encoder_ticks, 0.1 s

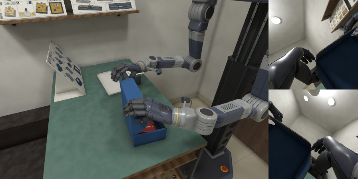R joints -10 1 11 96 79 -21 -77, 578 -121 1000, 78 28 -56, 53 19 83, 48, tips 15 15 125, 21 78 125, 4 78 125, -13 79 121, -28 80 110. L joints 23 11 -19 88 88 -36 -82, 599 111 1003, 71 -43 -56, -47 30 -83, 49, tips 15 -15 124, 21 -79 125, 4 -79 125, -13 -79 121, -28 -81 109. Torso joints 644. Base. Camera 732 482 1387, -29 -77 -57, -93 37 -2
1937,2060,2170,3145,2942,1810,1174,48,15,15,125,21,78,125,4,78,125,-13,79,121,-28,80,110,2307,2169,1831,3044,3050,1642,1119,49,15,-15,124,21,-79,125,4,-79,125,-13,-79,121,-28,-81,109,644,0,0,2048

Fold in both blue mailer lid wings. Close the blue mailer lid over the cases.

1938,2057,2171,3149,2939,1806,1178,48,15,15,125,21,78,125,4,78,125,-13,79,121,-28,80,110,2307,2169,1831,3045,3048,1643,1121,49,15,-15,125,21,-79,125,4,-79,126,-13,-79,121,-27,-81,109,644,0,0,2048
